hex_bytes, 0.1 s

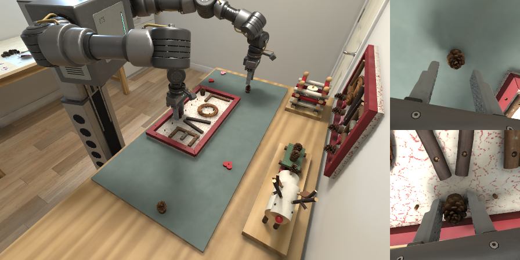R -72 591 747, 1 100 0, -46 0 -89, 35. L 283 545 979, 0 100 0, -46 0 -89, 45. Base. Camera 630, 0 68 74, 100 0 0

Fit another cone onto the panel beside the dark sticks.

7FF8017F480080080097D8048008A4800800800976800800800
